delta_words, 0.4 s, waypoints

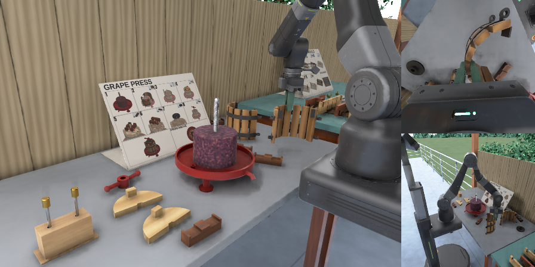R 345 280 1097, 0 100 0, 14 0 -99, 11. Base. Camera 440, 1 34 94, 100 -2 0

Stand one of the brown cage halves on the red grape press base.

R left 81 up 107 near 35 ccw 8 close 11 B500500500
